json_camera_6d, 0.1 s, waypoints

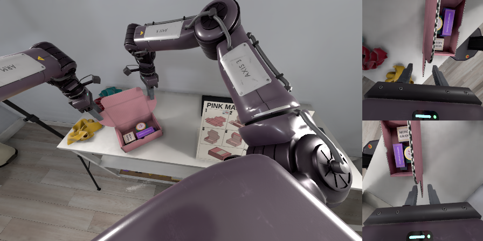R -161 -132 641, -7 69 72, -53 -64 56, 26. L -382 -30 563, 13 60 79, 49 66 -57, 51. Base. Head -33 53. Camera 611, 0 -60 -80
{"right": {"position": [-0.161, -0.132, 0.641], "rotation": [-0.846, 0.340, -0.411, -0.528, -0.641, 0.557], "gripper": 0.026}, "left": {"position": [-0.382, -0.030, 0.563], "rotation": [0.864, -0.460, 0.205, 0.487, 0.658, -0.574], "gripper": 0.051}, "base": [0.000, 0.000, 0.000], "head": [-0.571, 0.918]}

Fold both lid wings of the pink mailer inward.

{"right": {"position": [-0.162, -0.124, 0.649], "rotation": [-0.845, 0.339, -0.413, -0.528, -0.644, 0.553], "gripper": 0.024}, "left": {"position": [-0.380, -0.024, 0.571], "rotation": [0.864, -0.461, 0.205, 0.488, 0.661, -0.570], "gripper": 0.025}, "base": [0.000, 0.000, 0.000], "head": [-0.569, 0.918]}
